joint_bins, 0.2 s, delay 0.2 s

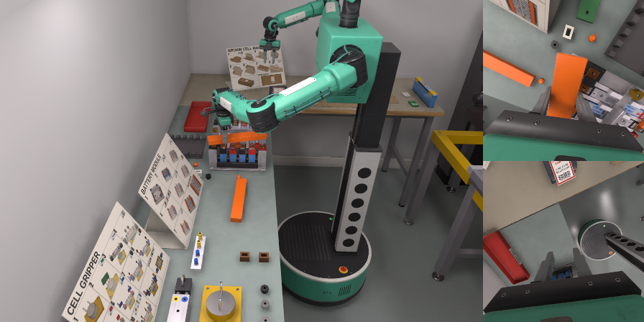R joints 46 104 -56 127 -87 78 128, 354 -506 349, -1 0 -100, -98 21 1, 37. L joints 72 32 -92 96 74 -80 -98, 573 119 189, 0 -1 -100, 28 -96 1, 46. Torso joints 864. Base. Camera 446 1632 1056, 2 -84 -55, -100 -4 1

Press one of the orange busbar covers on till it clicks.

128 128 128 128 128 128 129 85 124 121 126 120 125 133 118 77 128 128 128 128
